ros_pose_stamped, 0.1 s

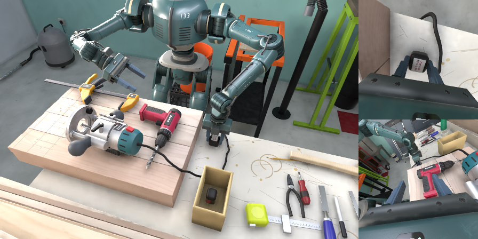R 508 -11 262, 0 88 -47, 99 -7 -12, 70. L 501 312 25, 1 -1 -100, 1 100 -1, 44. Camera 1179 374 803, -68 -22 -70, -30 95 -1
right_pose: {position: {x: 0.5085, y: -0.0113, z: 0.2623}, orientation: {x: -0.649, y: -0.561, z: -0.338, w: 0.388}}
right_gripper: {position: 0.0696}
left_pose: {position: {x: 0.5012, y: 0.3119, z: 0.0251}, orientation: {x: 0.005, y: 1.000, z: -0.006, w: 0.003}}
left_gripper: {position: 0.0444}

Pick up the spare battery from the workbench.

left_pose: {position: {x: 0.5011, y: 0.3119, z: 0.0371}, orientation: {x: 0.004, y: 1.000, z: -0.006, w: 0.003}}
left_gripper: {position: 0.0345}
